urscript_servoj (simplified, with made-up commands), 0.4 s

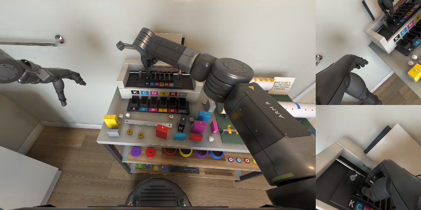R joints 88 -4 -84 50 50 -72 61, 647 58 155, 2 0 -100, 100 -6 2, 5, tips 15 31 125, 16 58 125, 6 44 75, -10 40 66, -22 39 60. L joints 42 73 -27 118 72 -75 22, 435 342 195, 1 0 -100, -97 25 -1, 96, tips 15 12 123, 21 -106 124, 4 -106 125, -13 -107 122, -28 -104 102. Torso joints 317. Base. Head 0 50. Camera 76 3 562, 63 0 -78, 0 -100 0
right: servoj([1.5282, -0.0620, -1.4645, 0.8678, 0.8808, -1.2538, 1.0718])
right: rq_move(243)
right: set_thumb([0.015, 0.031, 0.125])
right: set_index([0.016, 0.058, 0.125])
right: set_middle([0.006, 0.044, 0.075])
right: set_ring([-0.010, 0.040, 0.066])
right: set_little([-0.022, 0.039, 0.060])
left: servoj([0.7377, 1.2817, -0.4669, 2.0584, 1.2571, -1.3006, 0.3769])
left: rq_move(0)
left: set_thumb([0.015, 0.012, 0.123])
left: set_index([0.021, -0.106, 0.124])
left: set_middle([0.004, -0.106, 0.125])
left: set_ring([-0.013, -0.107, 0.122])
left: set_little([-0.028, -0.104, 0.102])
set_torso([0.317])
set_base([0.000, 0.000, 0.0000])
set_head([0.0008, 0.8728])

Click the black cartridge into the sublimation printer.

right: servoj([1.4897, -0.0711, -1.4810, 0.8433, 0.8686, -1.2310, 1.0735])
right: rq_move(242)
right: set_thumb([0.016, 0.033, 0.124])
right: set_index([0.016, 0.060, 0.125])
right: set_ring([-0.010, 0.041, 0.066])
right: set_little([-0.021, 0.040, 0.059])
left: servoj([0.7429, 1.2762, -0.4680, 2.0506, 1.2577, -1.3051, 0.3715])
set_torso([0.316])
set_base([0.000, 0.000, -0.0006])
